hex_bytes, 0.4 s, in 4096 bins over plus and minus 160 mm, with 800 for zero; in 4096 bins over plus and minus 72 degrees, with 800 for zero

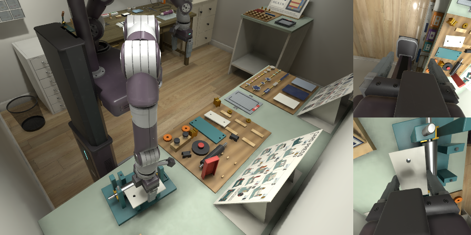R -78 739 389, -7 100 2, -58 -6 82, 73. L 50 523 1060, 0 100 0, 70 0 -72, 94. Base. Camera 1679, 3 69 72, 100 -5 0

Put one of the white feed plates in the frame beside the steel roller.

8048038198008008004888007FC800800800800000800800800
